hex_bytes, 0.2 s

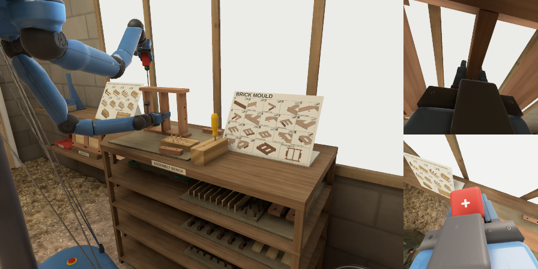R -318 17 1559, 3 68 73, 100 1 -5, 46. L -216 332 1479, 55 0 84, -84 0 55, 22. Base. Camera 455, -1 30 95, 100 3 0

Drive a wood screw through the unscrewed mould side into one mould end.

7FF7FE8078008008009C8800800800800800800FFF800800800
